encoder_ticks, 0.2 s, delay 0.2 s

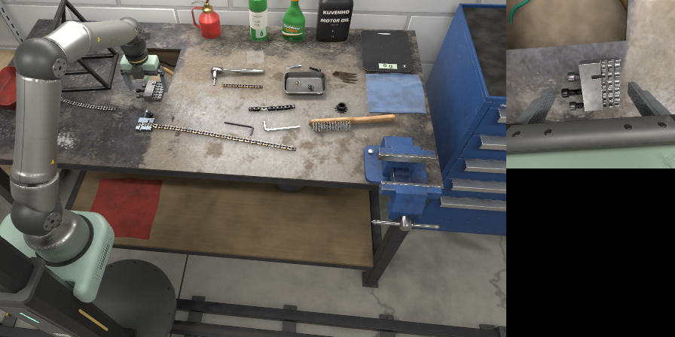R joints 24 29 13 93 -7 58 -9, 565 -135 33, 0 0 -100, 1 -100 0, 110. Torso joints 411. Base. Camera -383 -633 977, 56 10 -82, 11 -99 -4
2322,2383,2198,3109,1963,2709,1943,110,411,0,0,2048

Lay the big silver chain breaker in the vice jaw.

2319,2398,2194,3120,1959,2682,1946,110,411,0,0,2048
